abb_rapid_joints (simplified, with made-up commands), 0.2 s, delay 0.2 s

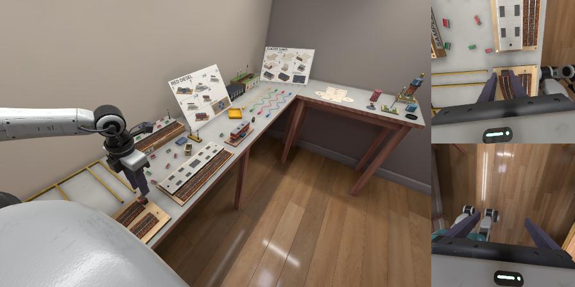R joints -9 135 35 111 139 -90 39, 345 -274 377, 0 0 -100, 0 -100 0, 128. L joints 70 105 -87 124 -95 73 25, 274 465 76, 1 0 -100, 8 -100 0, 35. Torso joints 321. Base. Head 37 39. Camera 138 52 553, 62 47 -63, 60 -80 0
T_ROB_R: MoveAbsJ [-9.1,135.3,34.5,110.7,138.5,-90.0,38.7], v10, fine, tool0;
T_ROB_R: g_MoveTo 128.0;
T_ROB_L: MoveAbsJ [70.3,104.8,-86.9,124.1,-95.1,73.4,24.9], v10, fine, tool0;
T_ROB_L: g_MoveTo 35.1;
Set_torso [321.1];
Set_base [0.0,0.0,0.0];
Set_head [37.2,39.0];

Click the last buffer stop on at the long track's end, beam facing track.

T_ROB_R: MoveAbsJ [-9.1,135.1,34.4,110.9,138.4,-89.7,38.8], v10, fine, tool0;
T_ROB_L: MoveAbsJ [75.3,107.0,-89.7,116.2,-91.8,74.6,50.0], v200, fine, tool0;
Set_torso [322.9];
Set_base [0.1,0.0,0.0];
Set_head [37.1,38.9];
